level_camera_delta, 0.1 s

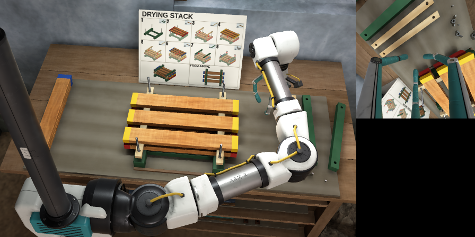R 302 1153 905, -1 100 1, -94 -1 -35, 49, tips 0 -31 200, 27 15 199, -27 15 199. Base. Camera 1302, -1 81 59, 100 1 0

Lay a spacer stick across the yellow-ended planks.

R551539495499530499501t500500500i500500500m500500500 B500500500
